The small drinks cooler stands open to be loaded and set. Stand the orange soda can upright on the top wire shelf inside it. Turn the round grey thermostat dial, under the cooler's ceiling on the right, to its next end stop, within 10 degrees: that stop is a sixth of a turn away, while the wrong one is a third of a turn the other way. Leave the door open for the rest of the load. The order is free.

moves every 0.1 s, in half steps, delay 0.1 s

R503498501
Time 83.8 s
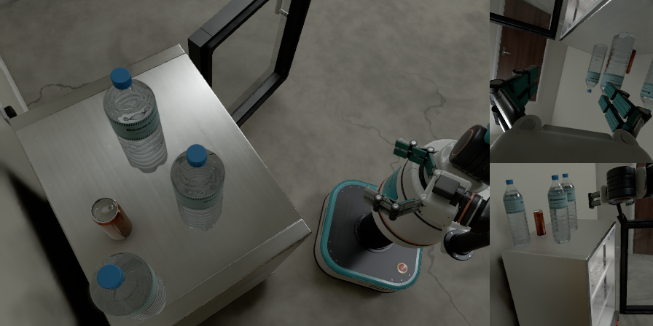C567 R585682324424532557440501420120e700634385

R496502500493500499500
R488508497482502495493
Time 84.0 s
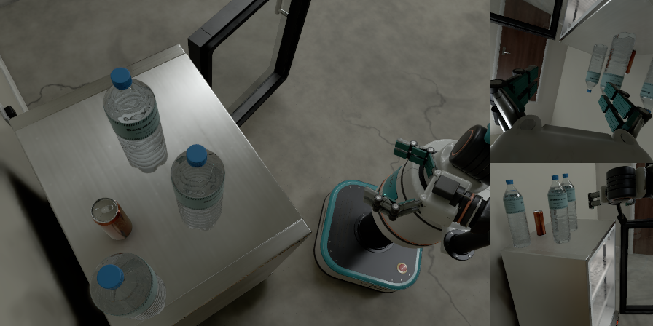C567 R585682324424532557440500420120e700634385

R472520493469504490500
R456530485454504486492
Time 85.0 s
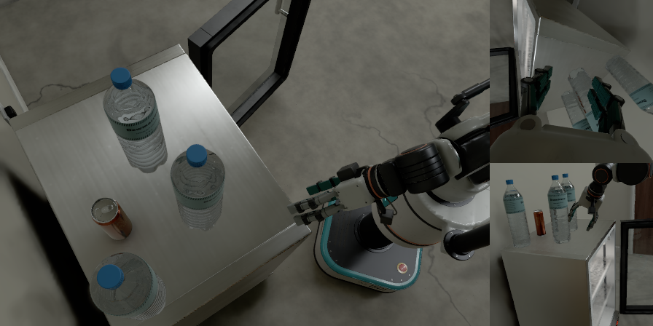C567 R550706311439579492441448438079e698631366

R428534465451480490500
R426532459448484482488
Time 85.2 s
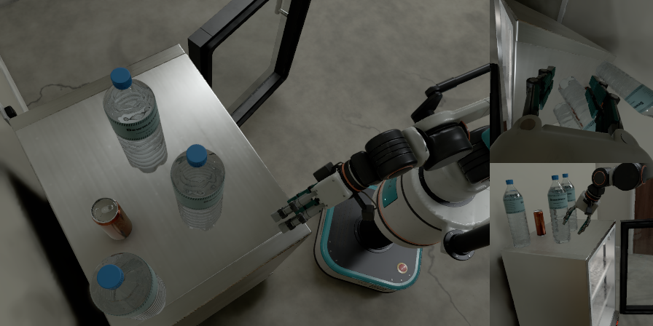C567 R542710307443578473444439444068e691630362

R425528453447494476500
R425524447450510468491
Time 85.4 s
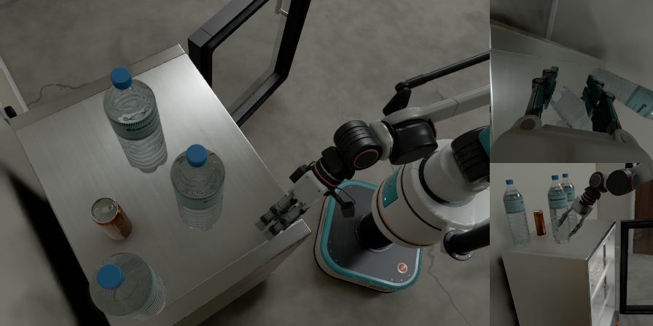C567 R534714302450575455441433454057e679629358

R433518445458526462500
R441514448469538462500
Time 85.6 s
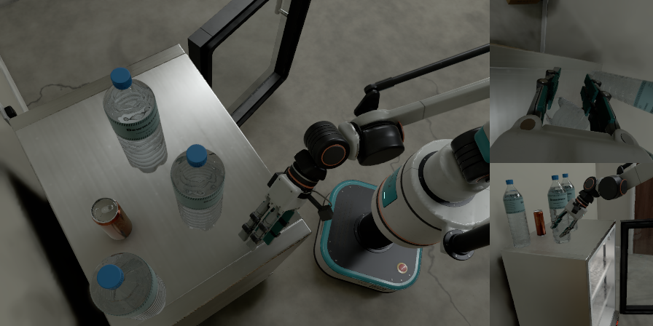C567 R525717296457572445430435470049e666630355

R451508452477546464500
R457504456481552469500
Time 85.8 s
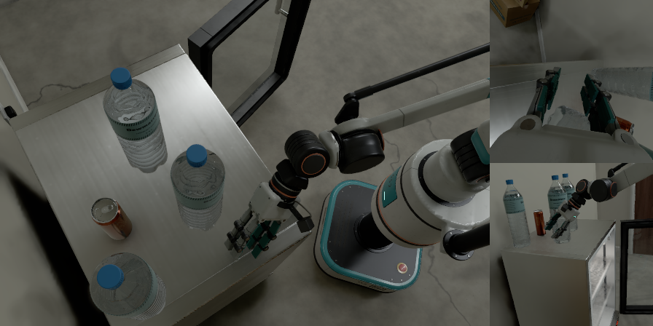C567 R519719290459572444417445489049e656633353

R461502463484556475500
R465500468485556478500
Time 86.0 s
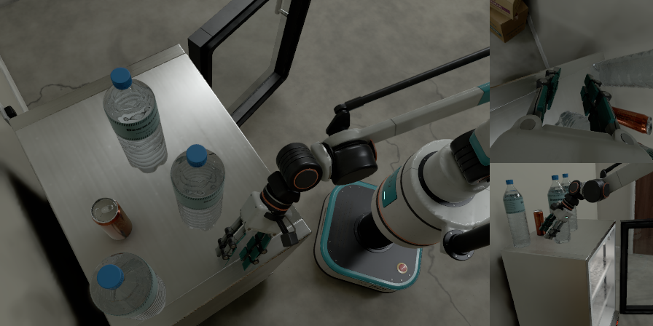C567 R514719285457574448411455510049e652634350

R469496472486556480500
R471494476485556483500
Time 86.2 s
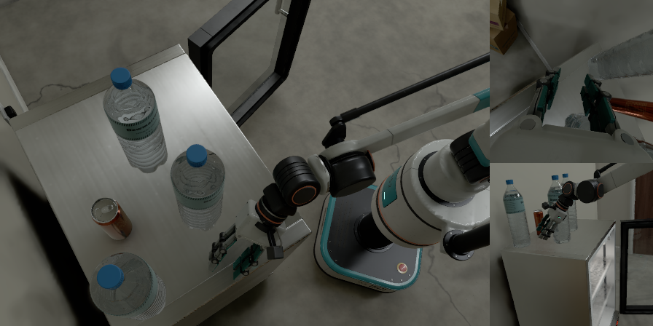C567 R510720282452575454412464531049e649635348

R475494479485556487500
R476494482484556490500
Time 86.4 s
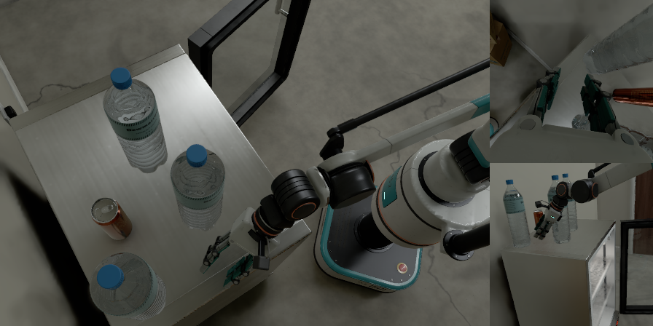C567 R506719279448576461419471551049e647636346

R478494486482554495500
R480492490481554498500
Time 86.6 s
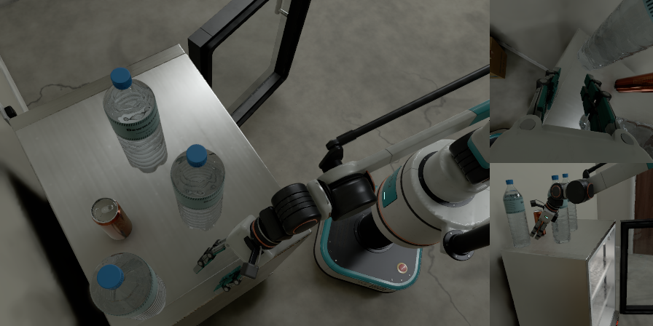C567 R503719277443576468431478569049e646637344

R481490493483554501500
R481490498483552506500
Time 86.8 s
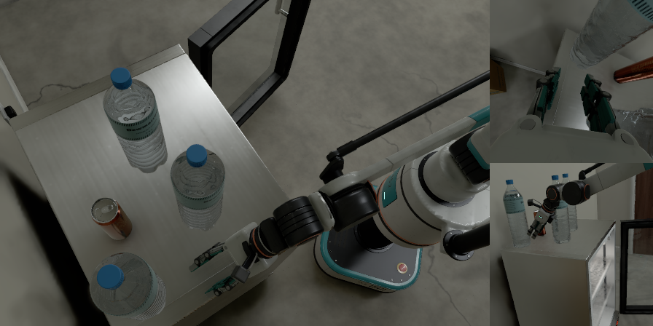C567 R501719276438574475447483583049e645637342

R484490503483550510500
R485490509483550515500
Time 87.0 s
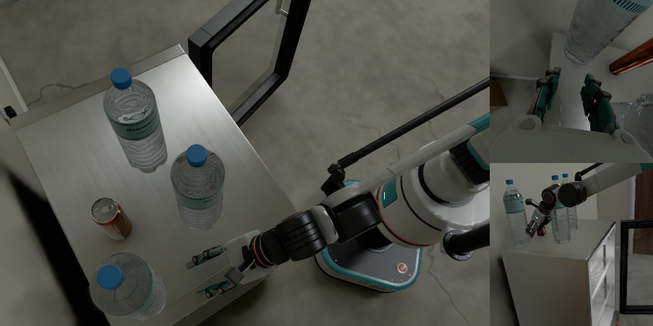C567 R498718276432571483464488593049e644638340

R486488513483548521500
R487486519487546528500
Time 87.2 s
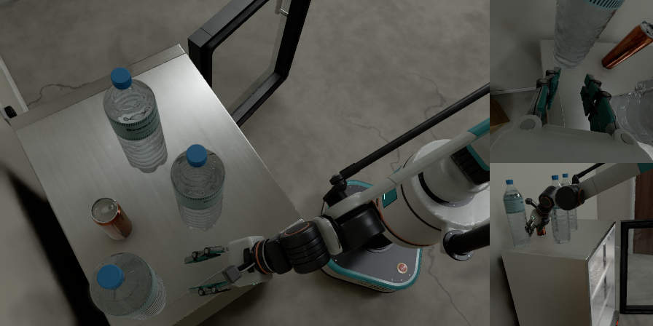C567 R496717277425566492483492598049e644638338

R491486528492544535500
R493486536494540540500
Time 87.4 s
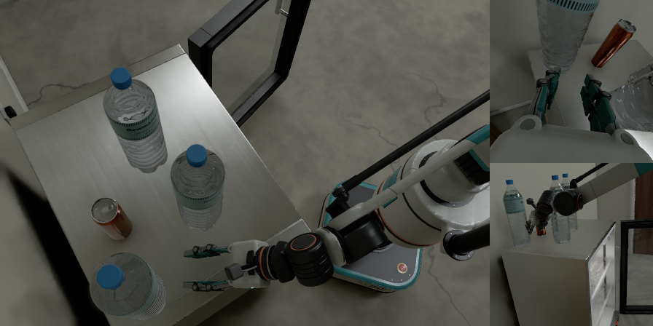C567 R494716279418557503501496600049e644639336

R496486533497530537500
R499488527500520529500
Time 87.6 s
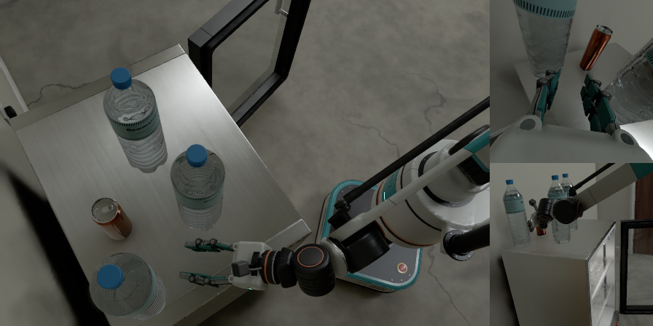C567 R493715283411544514515499599049e643640334

R502492519501512517500
hold
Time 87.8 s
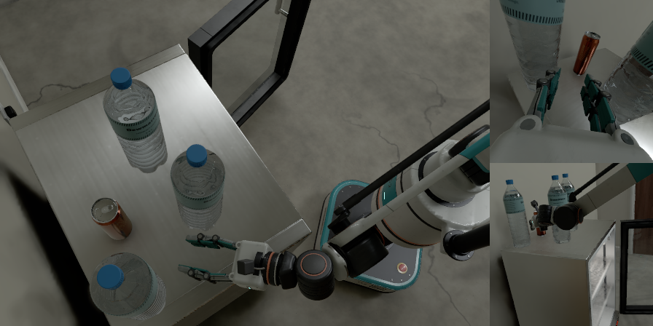C567 R493714285409535520521500598049e642641332

hold
hold
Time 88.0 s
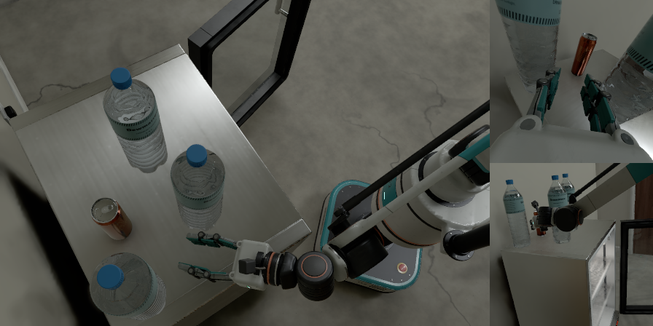C567 R493714286408534521522500598049e641641332

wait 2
R504494505
hold
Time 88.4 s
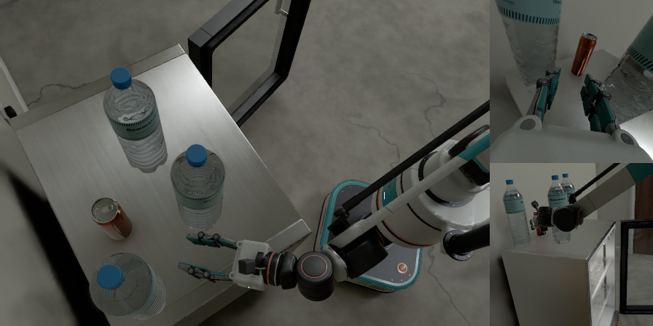C567 R493714285408534521522500598049e641641332

hold
hold
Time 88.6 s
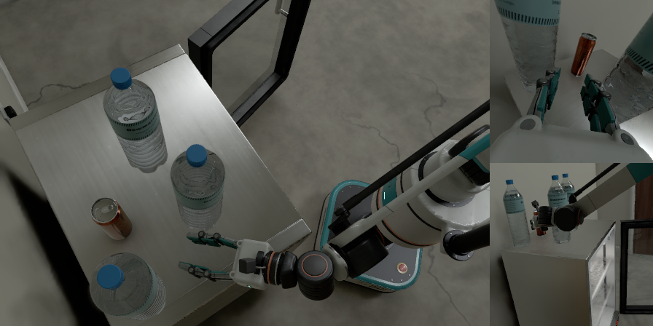C567 R493714286408535521522500598049e641641332

R488498508500504500500
R472498515500510500500
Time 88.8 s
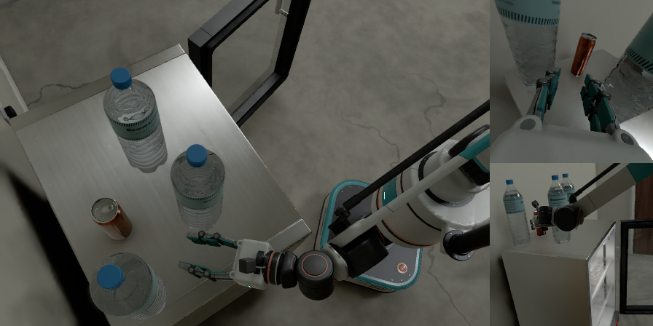C567 R493714286408535521522500598049e641641332

R456500523500514500500
R447502529501514502500
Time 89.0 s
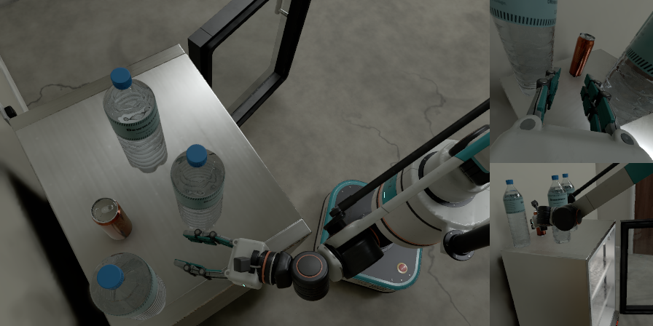C567 R490714287409535524526500597049e639643331

R444502531501514502500
R442502532500512500500
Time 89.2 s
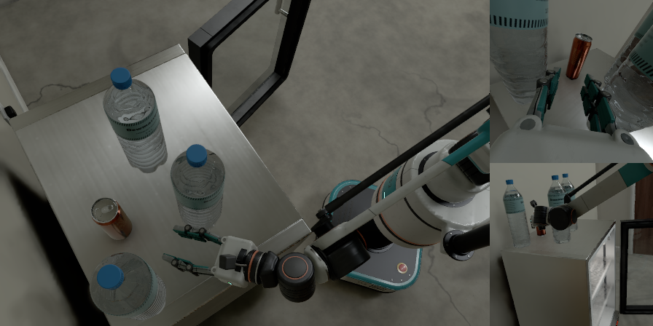C567 R484714290411534529531500595049e634645329

R443502529500508500500
R444502531498506501514
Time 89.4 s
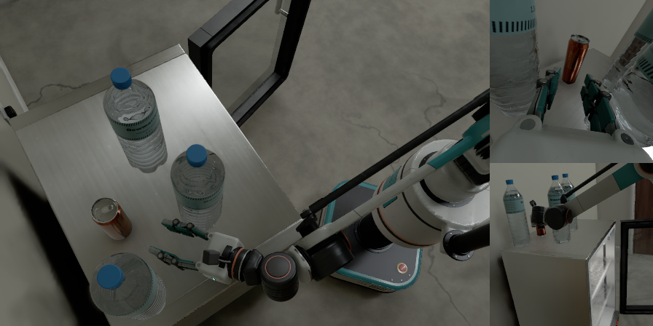C567 R477715293412535533536500593049e629649328

R444502531498504501500
R445502530501502502524
